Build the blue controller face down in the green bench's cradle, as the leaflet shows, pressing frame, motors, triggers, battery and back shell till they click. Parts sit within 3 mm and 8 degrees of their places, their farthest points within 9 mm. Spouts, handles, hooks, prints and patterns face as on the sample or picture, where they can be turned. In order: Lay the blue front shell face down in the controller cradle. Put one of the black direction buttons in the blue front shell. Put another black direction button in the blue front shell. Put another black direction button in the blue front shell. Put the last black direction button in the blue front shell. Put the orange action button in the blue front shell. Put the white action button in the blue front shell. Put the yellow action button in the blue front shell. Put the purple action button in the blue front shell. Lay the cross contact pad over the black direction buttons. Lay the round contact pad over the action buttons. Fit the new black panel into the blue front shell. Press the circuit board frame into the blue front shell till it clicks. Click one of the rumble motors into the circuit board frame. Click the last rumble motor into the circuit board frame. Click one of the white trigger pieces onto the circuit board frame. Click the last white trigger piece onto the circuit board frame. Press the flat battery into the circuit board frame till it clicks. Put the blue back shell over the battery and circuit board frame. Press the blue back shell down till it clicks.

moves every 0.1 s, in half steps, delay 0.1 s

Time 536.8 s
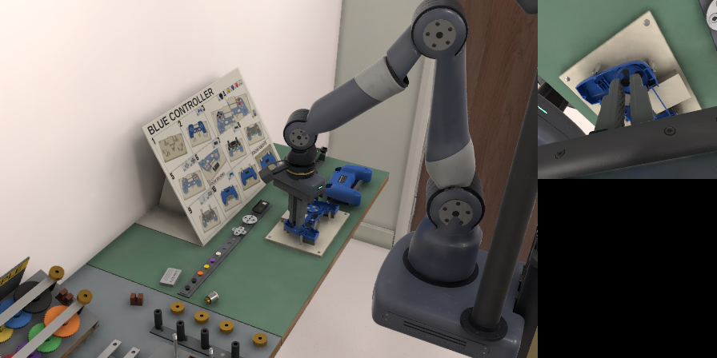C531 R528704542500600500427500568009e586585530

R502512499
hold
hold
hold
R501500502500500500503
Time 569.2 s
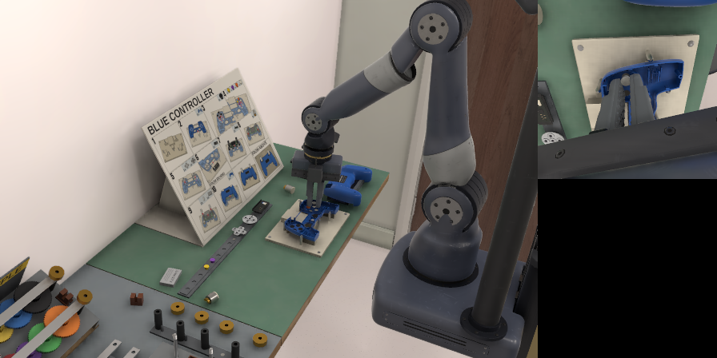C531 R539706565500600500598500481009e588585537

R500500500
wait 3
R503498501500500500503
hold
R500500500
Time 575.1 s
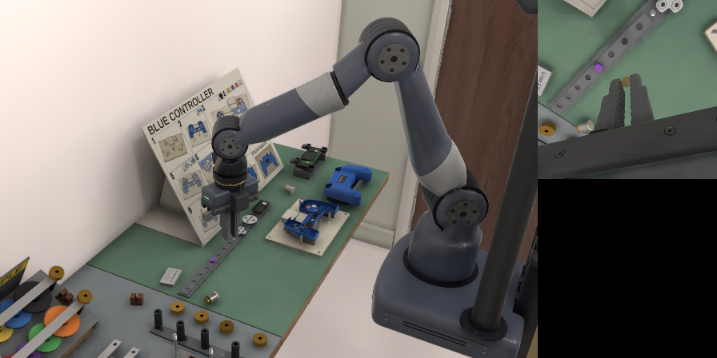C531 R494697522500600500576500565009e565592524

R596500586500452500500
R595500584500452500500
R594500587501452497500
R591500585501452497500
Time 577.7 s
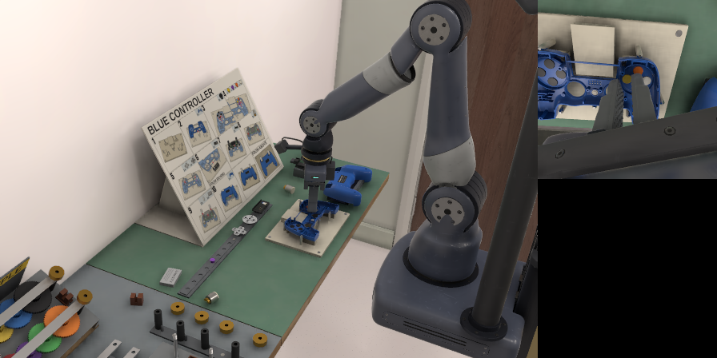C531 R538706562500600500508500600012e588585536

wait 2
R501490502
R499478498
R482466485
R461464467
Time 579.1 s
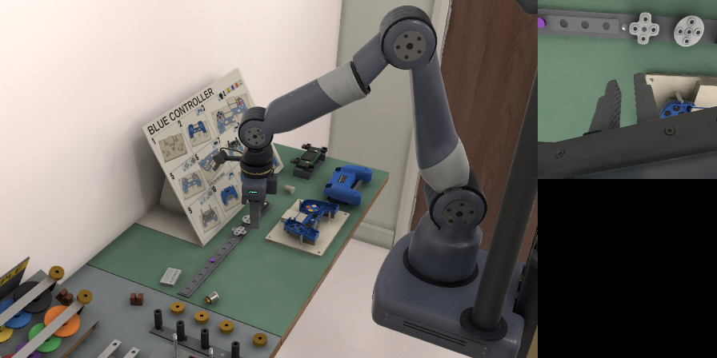C531 R502698531500600500509500600017e570590528

R424512433
R442520450
R466524471
R487524489499500503500
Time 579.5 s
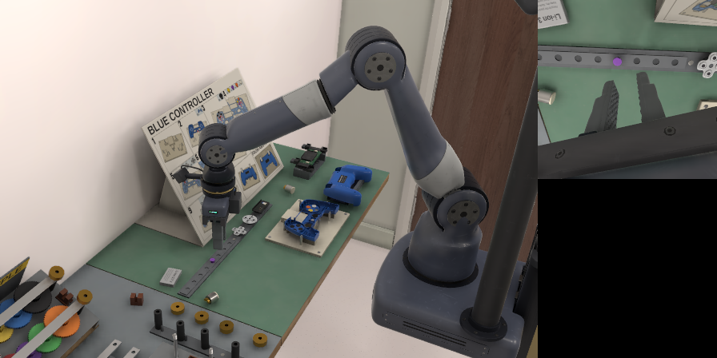C531 R485701516501600500510499599023e556598521

R498514497
hold
hold
R502498503
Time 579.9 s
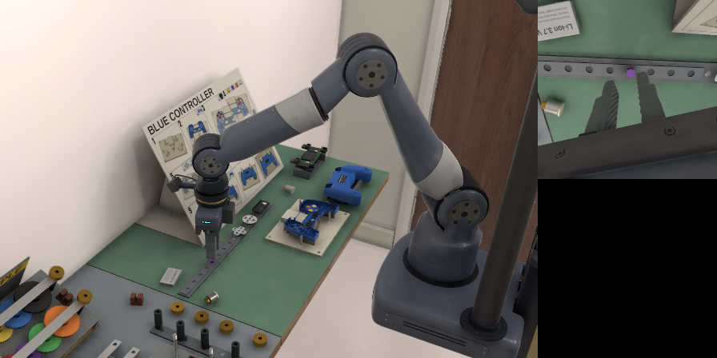C531 R483704514500600500510500599023e553600520

hold
hold
R502498503
hold
hold
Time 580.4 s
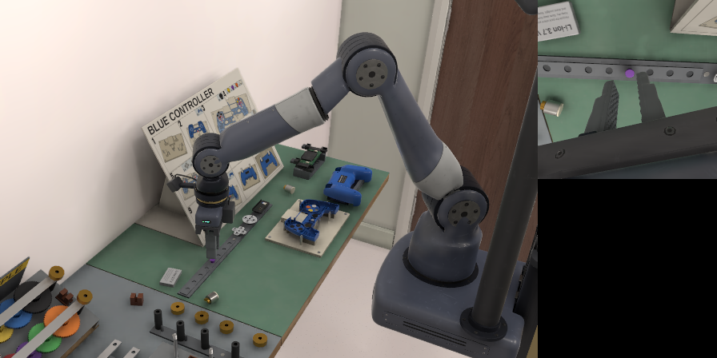C531 R483704515500600500510500599023e553600521

hold
R502514503500500500493
R503528505
R503528505
R504520503
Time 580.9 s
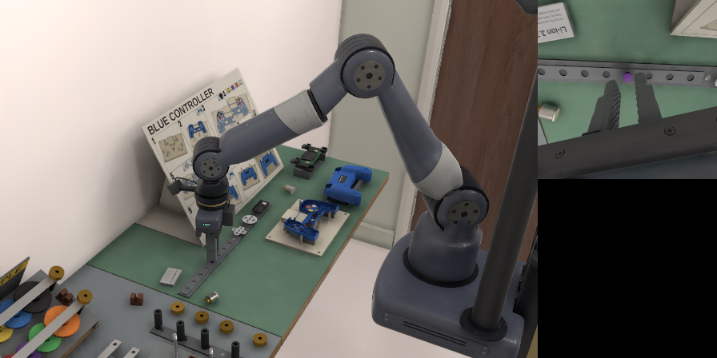C531 R483708516500600500510500599016e552601521

R503510501
R503504501
hold
R503500501500500500492
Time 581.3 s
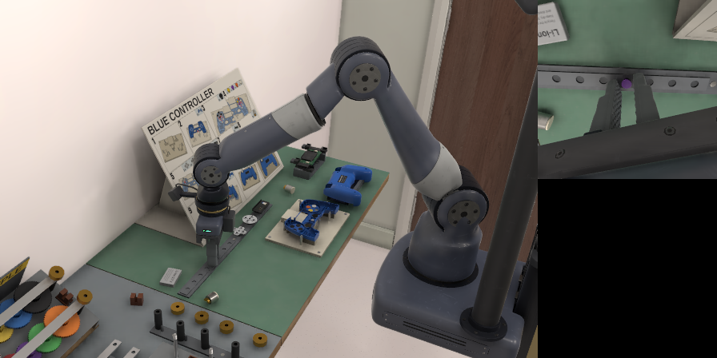C531 R483711516500600500510500599016e551602521

hold
hold
R501498502498500501497
hold
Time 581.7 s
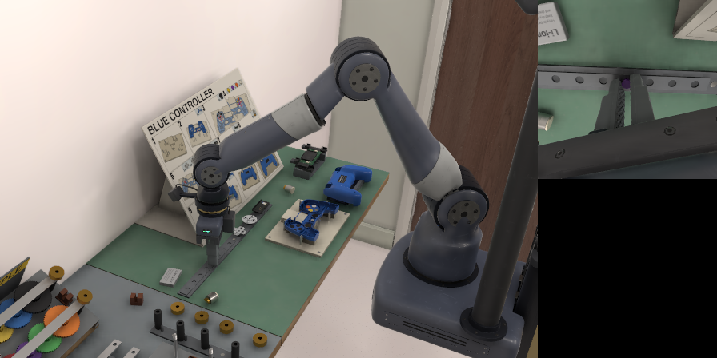C531 R483711516500600500510500599010e551602521

R503498501500500500500
hold
hold
hold
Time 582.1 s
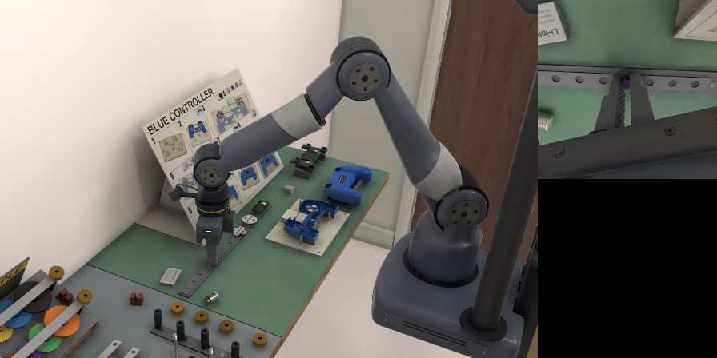C531 R483711516500600500510500599009e551602521

hold
hold
R502498499
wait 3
R502490499
R503476501
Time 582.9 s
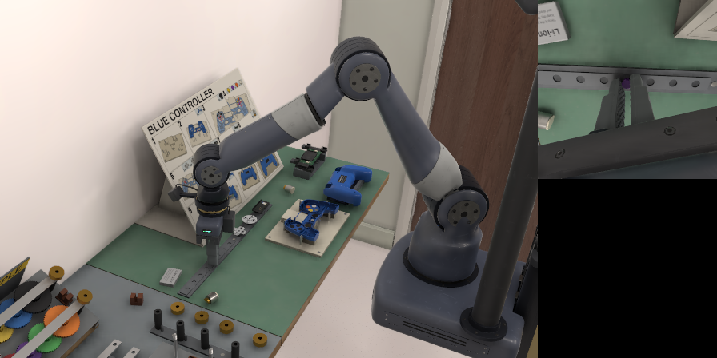C531 R483711515500600500510500599009e551602521

R507458505
R514446513
R542446534
R572456559
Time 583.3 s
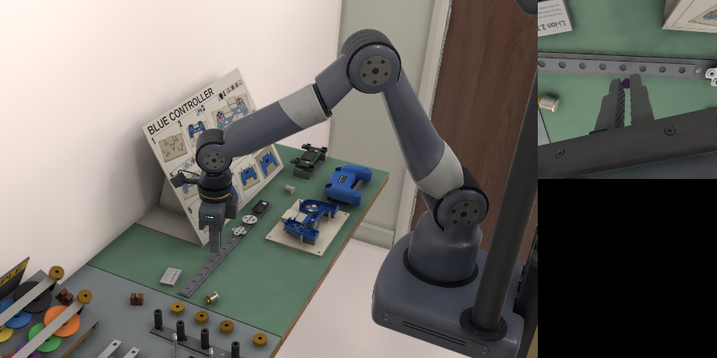C531 R485701517500600500510500599009e555599522

R589474574
R596492577
R598500578
R596500577500502500500
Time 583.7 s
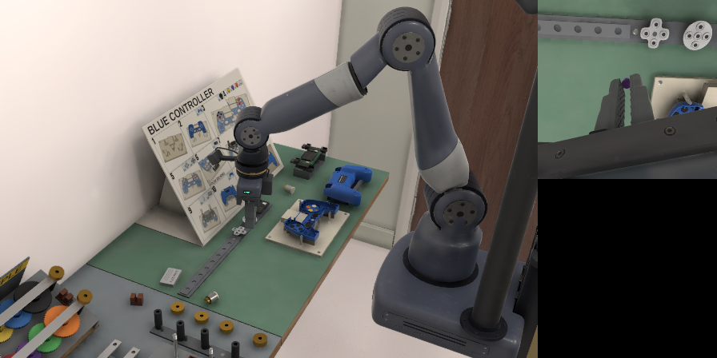C531 R505697533500600500510500599009e571590527

R595500580
R597500579
R592500575
R585500570
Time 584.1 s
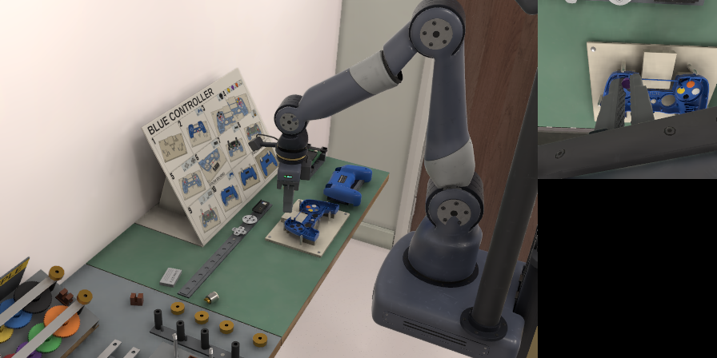C531 R526698550499600499511501599009e585585531

R572500559
R559502548
R536506532
R519510517
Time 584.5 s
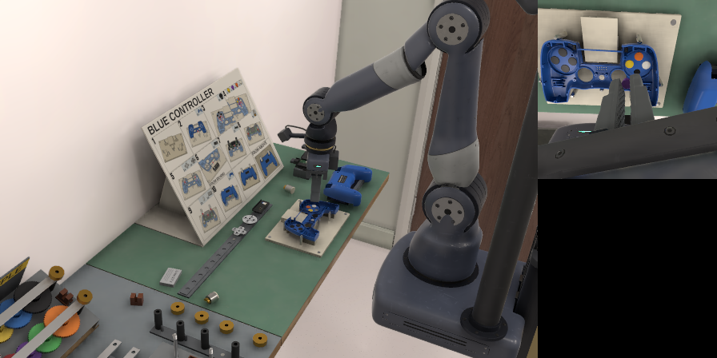C531 R540698561499600500511500599009e595583532

R508508507
hold
hold
hold
hold
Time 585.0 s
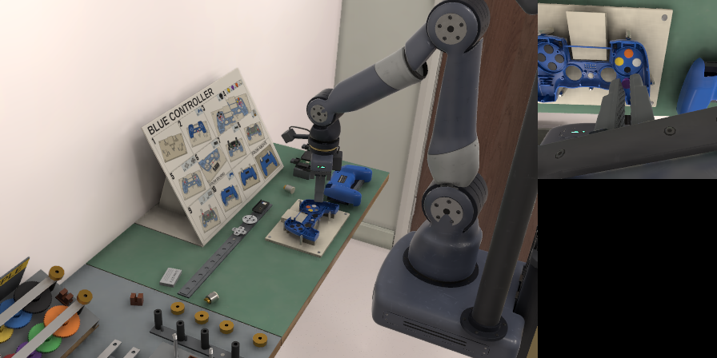C531 R542699563500600500511500599009e595583533

hold
R498500501
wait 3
R503516501
R503532501
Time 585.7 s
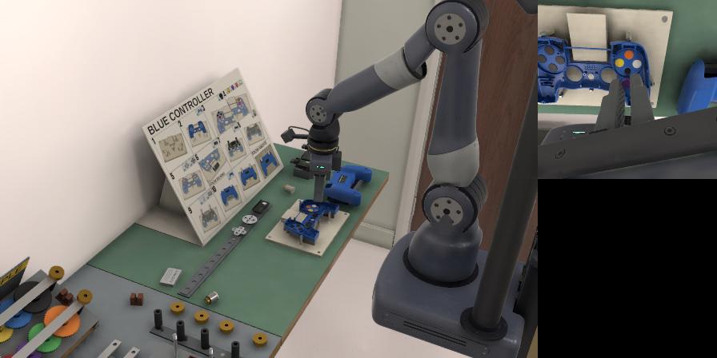C531 R541700563500600500511500599009e594583533

R501532502
R501524502
hold
R502502499
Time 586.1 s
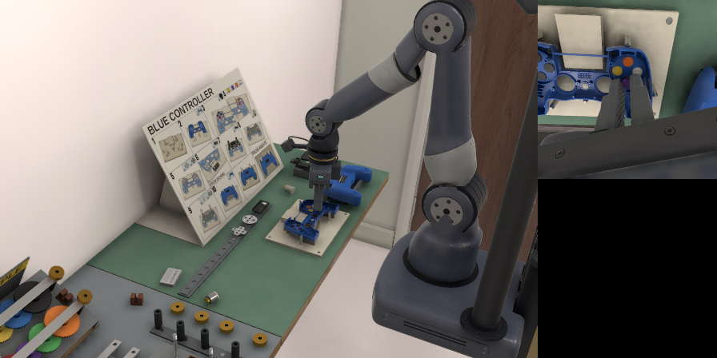C531 R541706563500600500511500599009e590584536

hold
hold
R500500500500500500503
hold
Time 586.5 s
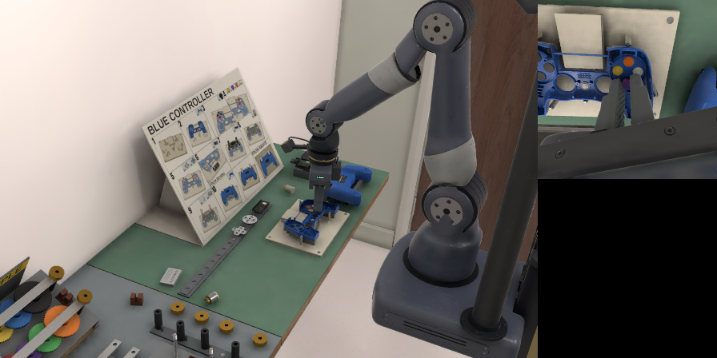C531 R542706563500600500511500599010e590584536

hold
hold
R501490502
R500478500
